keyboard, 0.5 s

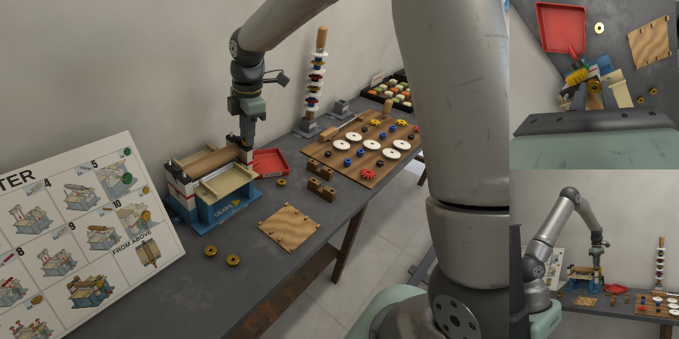R -11 392 627, 0 100 0, 40 0 -91, 25. Base. Camera 569, 1 62 78, 100 -2 0

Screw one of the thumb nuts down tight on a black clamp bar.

> r1 e3 z11
